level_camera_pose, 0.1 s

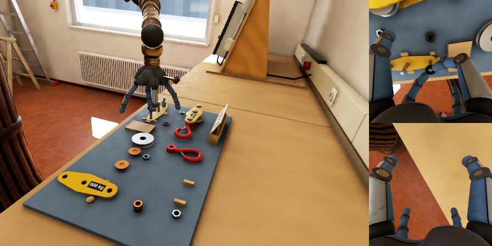R -423 164 -4, 1 100 -1, 2 -1 -100, 195, tips 0 -110 179, 109 0 179, 0 109 179, -109 0 179. L -107 390 849, 0 100 0, 32 0 -95, 20, tips 0 20 163, 116 0 177, 0 -20 163, -116 0 177. Base. Camera 1416, 4 47 88, 100 -8 0
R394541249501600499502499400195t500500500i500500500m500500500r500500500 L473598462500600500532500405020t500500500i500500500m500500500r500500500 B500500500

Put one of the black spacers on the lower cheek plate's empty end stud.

L473600462500600500532500405006t500496497m501506496
